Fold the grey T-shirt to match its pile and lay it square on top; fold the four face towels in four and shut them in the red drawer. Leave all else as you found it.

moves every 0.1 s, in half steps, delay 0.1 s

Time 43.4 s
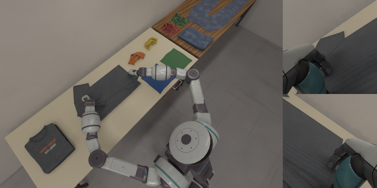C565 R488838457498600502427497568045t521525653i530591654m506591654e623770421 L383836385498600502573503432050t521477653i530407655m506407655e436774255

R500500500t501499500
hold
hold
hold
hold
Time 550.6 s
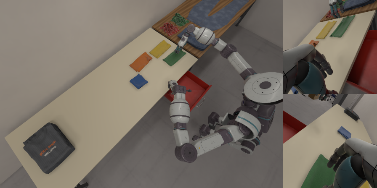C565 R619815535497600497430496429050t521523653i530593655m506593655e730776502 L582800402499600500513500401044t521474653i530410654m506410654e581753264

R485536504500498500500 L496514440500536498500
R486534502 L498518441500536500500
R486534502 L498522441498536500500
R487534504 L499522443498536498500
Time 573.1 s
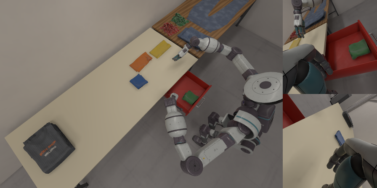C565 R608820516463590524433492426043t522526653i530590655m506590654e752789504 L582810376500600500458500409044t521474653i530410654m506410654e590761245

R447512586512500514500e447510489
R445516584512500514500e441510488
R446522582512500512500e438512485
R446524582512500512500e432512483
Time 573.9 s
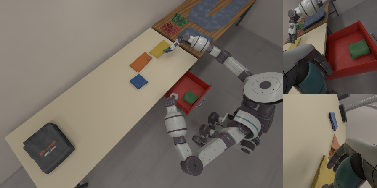C565 R585828551447578534436490424043t522526653i530590655m506590654e725793498 L582810376500600500458500409044t521474653i530410654m506410654e590761245

R464522547509502508500e430488470
R485508520e474496487
hold
hold
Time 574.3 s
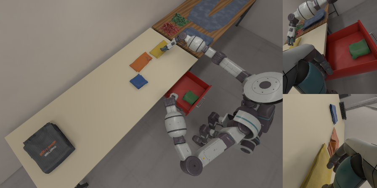C565 R579831559444574538436491424043t522526653i530590655m506590654e710790492 L581810376500600500458500409044t521474653i530410654m506410654e590761245

hold
R498502500500500500500
R496510501
R491526507
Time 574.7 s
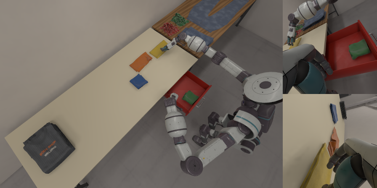C565 R579831559444574538436491424043t522526653i530590655m506590654e711791492 L582810376500600500458500409044t521474653i530410654m506410654e590761245

R490536511
R493532505
R498520502
R500516500
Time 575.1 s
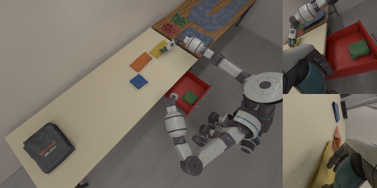C565 R578837560444574538436491424043t522526653i530590655m506590654e705791489 L582810376500600500458500409044t521474653i530410654m506410654e590761245

R500510500
R500508500
hold
hold
hold
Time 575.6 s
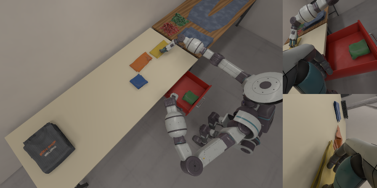C565 R578839560444574538436491424043t521526653i530590655m506590654e705792488 L582810376500600500458500409044t521474653i530410654m506410654e590761245

R512504490
R526504478i500501500
R537504470
R537502470e581526528
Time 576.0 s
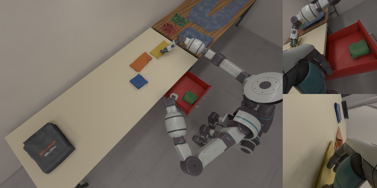C565 R581839558445574539436492424043t520526653i530590655m506590654e712796491 L582810376500600500458500409044t521474653i530410654m506410654e590761245

R536504467
R534504467
R534504467t502499500i501500500
R534502469
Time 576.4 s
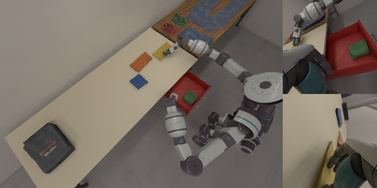C565 R588839551444573539436492424044t520526653i529591655m506590654e727800496 L582810376500600500458500409044t521474653i530410654m506410654e590761245

R536504469t502499501
R534504469t502499501
R536504469e555504511
R534504469
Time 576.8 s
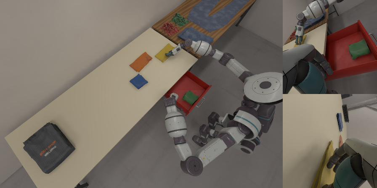C565 R595839545444573539436491424044t521525654i530590654m506590654e739803498 L582810376500600500458500409044t521474653i530410654m506410654e590761245

R536504469t503500500
R534504467
R534504469
R534504469
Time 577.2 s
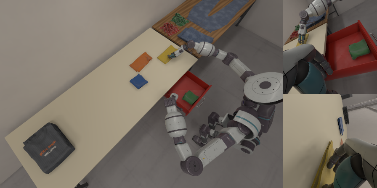C565 R601839538444573539436491424044t521526654i530590654m506590654e749804500 L582810376500600500458500409044t521474653i530410654m506410654e590761245

R536506469
R536506467i499500500e548496504
R534504467
R534504469
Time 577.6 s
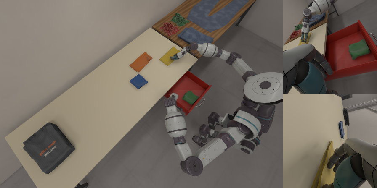C565 R608839532444573539436491424044t521526653i530590654m506590654e759804501 L582810376500600500458500409044t521474653i530410654m506410654e590761245

R534506469
R531506471
R522506479i501500500
hold
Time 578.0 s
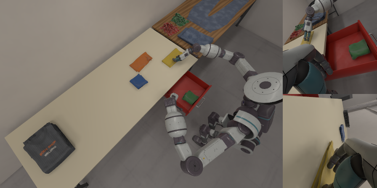C565 R615839526444573539436491424044t521526653i529590654m506590654e768803501 L582810376500600500458500409044t521474653i530410654m506410654e590761245

Rt502499499
hold
R500502500i501500501
R502494500
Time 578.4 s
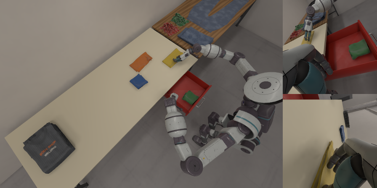C565 R615839526444573538436491424044t521525652i530590654m506590654e769803501 L582810376500600500458500409044t521474653i530410654m506410654e590761245

R502484500t501502500i500498500m500499500
R500476500t500507500i499495499m500497500
R500470502498500498500t500509499i499494498e497480506
R504466513492500488500t499498501i500502500m500501500
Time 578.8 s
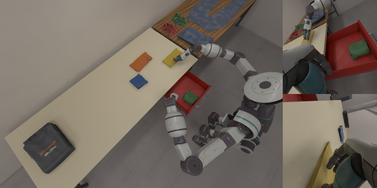C565 R615836526444574538436491424037t522529652i530587654m506588654e769802501 L582810376500600500458500409044t521474653i530410654m506410654e590761245

R508462528483500479500
R511462534478500474500
R512466538478502472500
R514474539479502470500
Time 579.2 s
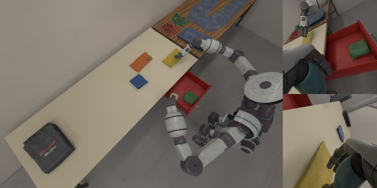C565 R618829531455585529435491425043t521526653i530590655m506590654e763796503 L582810376500600500458500409044t521474653i530410654m506410654e590761245

R513480541479500470500t500501500
R515486543478500472500
R515492545480500472500i500499500m500499500e431462501
R518496548481500470500e423460497
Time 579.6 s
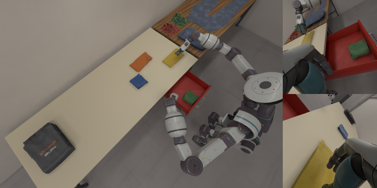C565 R622825539473595515433493426042t521527653i530590655m506590654e751789504 L582810376500600500458500409044t521474653i530410654m506410654e590761245

R518496550481500470500t500501500e412458491
R520498550480500472500i500499500m500499500e401458484
R518500548480500474500e391454476
R513500531487500482500e418466480
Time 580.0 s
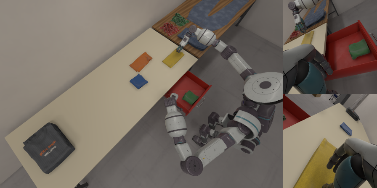C565 R626825548491600501432495427040t521527653i530588655m506589654e734782502 L582809376500600500458500409044t521474653i530410654m506410654e590761245

hold
hold
hold
R496516497t500499500i500501500m500501500
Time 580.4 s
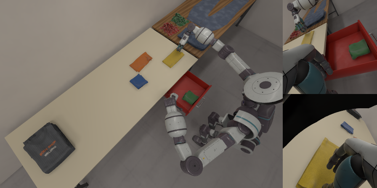C565 R628825551497600497432496427040t521528653i530588655m506588654e724777500 L582810376500600500458500409044t521474653i530410654m506410654e590761245

R491530494t500498500i500502500m500502500
R487540492
R487534492
R493524495
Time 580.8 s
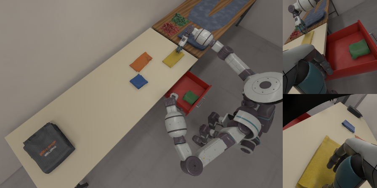C565 R626830550497600497432496427043t521526653i530590655m506590654e723780499 L582810376500600500458500409044t521474653i530410654m506410654e590761245

hold
hold
hold
R500516500
R500532500
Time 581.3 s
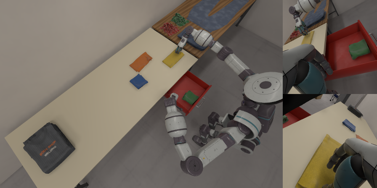C565 R626832549497600497432496427044t521526653i530590655m506590654e722781499 L582810376500600500458500409044t521474653i530410654m506410654e590761245

R500534500
R500522502
R500514500
R500512500
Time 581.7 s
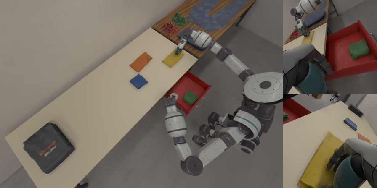C565 R626838549497600497432496427044t521526653i530590655m506590654e722784498 L582810376500600500458500409044t521474653i530410654m506410654e590761245

R500510500
hold
hold
Rt500501500
R498506498t501506499i500497499m500499500
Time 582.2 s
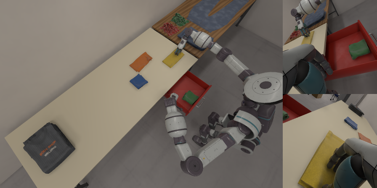C565 R626839549497600498432497427043t521526653i530590655m506590654e722784498 L582810376500600500458500409044t521474653i530410654m506410654e590761245

R497506495t501510499i500494499m500497500
R497506495t501512498i500493499m500497499
R497506495t501510498i500494499m500497499
R497506495t500507499i500495500m500497500
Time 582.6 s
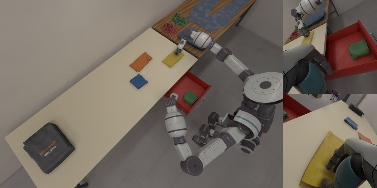C565 R625839549497600498432497427030t522535652i530584654m506587653e722785498 L582810376500600500458500409044t521474653i530410654m506410654e590761245

R496504497m500497500
R496504497t500504499i500496499
R497504495t500504499i500495499m500497500
R497504495t500504499m500497500
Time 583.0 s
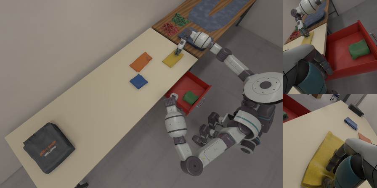C565 R624839548497600497432496427021t522540651i530580653m506584653e722785498 L582810376500600500458500409044t521474653i530410654m506410654e590761245

R497504495
R495504495t500503500i500498500m500498500
R495504495t500503500i500498500
R495504495i500498500m500499500
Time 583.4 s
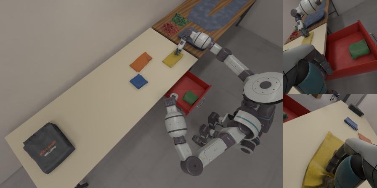C565 R624839547497600497432496427015t522543651i530577653m506580653e722785498 L582810376500600500458500409044t521474653i530410654m506410654e590761245

R495504495t501504500i500497500m500498500
R495504495
Rt500504499i500497499m500498500
Rt500505499i500497499m500498500
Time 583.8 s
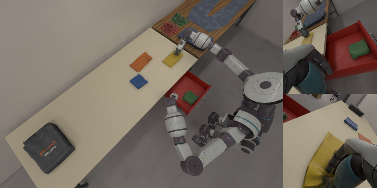C565 R623839546497600497432496427012t522544651i530575653m506578653e722785498 L582810376500600500458500409044t521474653i530410654m506410654e590761245

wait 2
Ri500497500m500498500
Rt500504499
Ri500496499
Rt500505499m500498500
hold
R500504500
R500496500t500505499m500498500
R500488500i500496499
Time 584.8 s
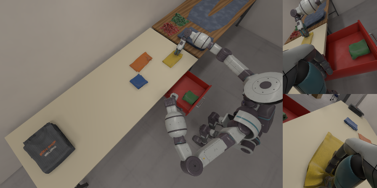C565 R623839546497600497432496427008t522546651i530573653m506576653e722785498 L582810376500600500458500409044t521474653i530410654m506410654e590761245

R500482500t500506498
R500478500i500495499m500498499
R500476500m500498499e501482504
R500476498
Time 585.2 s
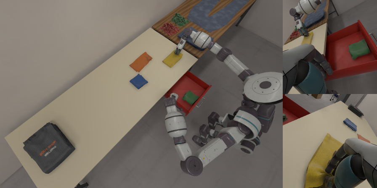C565 R623836546497600497432496427006t522547651i530573653m506575654e722784498 L582810376500600500458500409044t521474653i530410654m506410654e590761245

R500478500
R500478500
R500478500
R500478500
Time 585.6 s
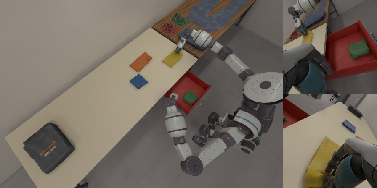C565 R623831546497600497432496427006t522547651i530573653m506574653e723781499 L582810376500600500458500409044t521474653i530410654m506410654e590761245

R500486500
hold
hold
hold
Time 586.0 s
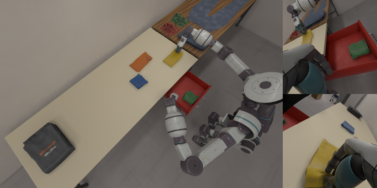C565 R623828546497600497432496427006t522547651i530573653m506574653e723780499 L582810376500600500458500409044t521474653i530410654m506410654e590761245

hold
R497472495
R491444492
R488426488
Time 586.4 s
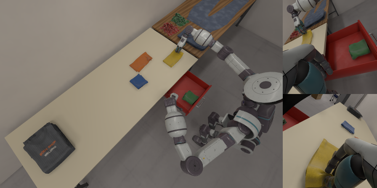C565 R623827546497600497432496427006t522547651i530573653m506574653e723780499 L582810376500600500458500409044t521474653i530410654m506410654e590761245

R489430484
R489430484e496462501
R490432484e494462501
R491430482e494464499
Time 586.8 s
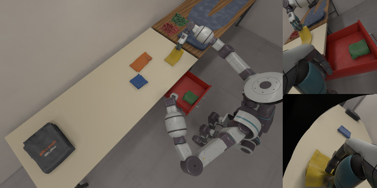C565 R620812543497600497432496427006t522547651i530573653m506574653e722773499 L582810376500600500458500409044t521474653i530410654m506410654e590761245

R489434480e492470499 Le500506500
R488432478500498500500e492470499
R488434476e494472499
R489434472
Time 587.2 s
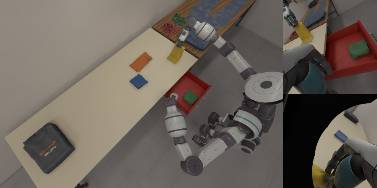C565 R618798539497600498432496427006t522547651i530573653m506574653e721766499 L582810376500600500458500409044t521474653i530410654m506410654e590761245

R491434470
R493436466
R498440463
R510450455
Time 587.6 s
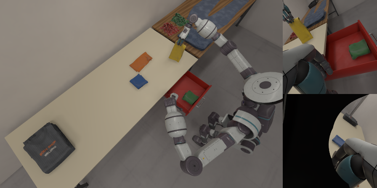C565 R616785533497600498432496426006t522547651i530573653m506574653e721761499 L582809376500600500458500409044t521474653i530410654m506410654e590762245

R523462449e548498516 Le500492498
R534476445e561506520
R540484444498500500500
R544492442
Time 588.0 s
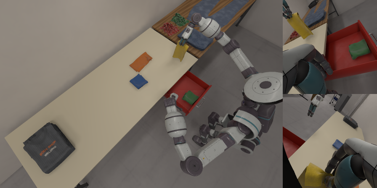C565 R619776523497600498432497426006t522547651i530573653m506574653e729760502 L582809376500600500458500409044t521474653i530410654m506410654e590761245

R542490444
R544494444
R546496443e559510510
R546498443e559506510
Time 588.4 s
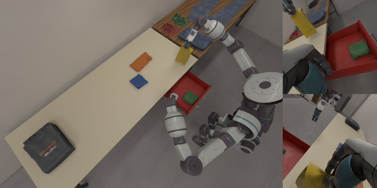C565 R628775511497600498432497427006t522547651i530573653m506574653e741764505 L582810376500600500458500409044t521474653i530410654m506410654e590762245

R546496445 Le498494500
R546504445
R546498445
R550506445
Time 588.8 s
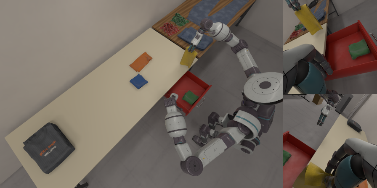C565 R637774500497600498432497427006t522547651i530573653m506574653e754765506 L582809376500600500458500409044t521474653i530410654m506410654e590761245

R549504449
R551508450
R551510450e555506499
R553512452e557502497
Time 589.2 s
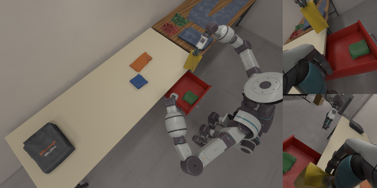C565 R647775489497600498432497427006t522547651i530573653m506574653e764768507 L582810376500600500458500409044t521474653i530410654m506410654e590761245

R553512452
R553514452
R550516454
R550520454
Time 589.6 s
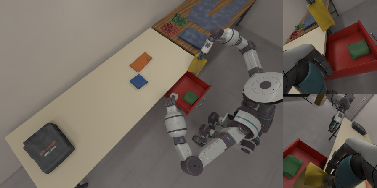C565 R658777479497600498432496427006t522547651i530573653m506574653e776769506 L582810376500600500458500409044t521474653i530410654m506410654e590761245

R548524453e554502491
R548528455
R546530457
R545538459
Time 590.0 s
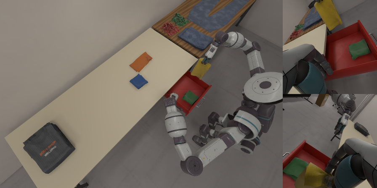C565 R668782469497600498432496427006t522547651i530573653m506574653e788770504 L582810376500600500458500409044t521474653i530410654m506410654e590761245

R543540461
R541546462500500498500
R538548464
R534552467
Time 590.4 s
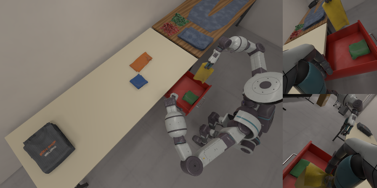C565 R677790461497600498432497427006t522547651i530573653m506574653e798772501 L582810376500600500458500409044t521474653i530410654m506410654e590761245

R531556473498500500500e547502484
R526562480
R521566485
R516570489
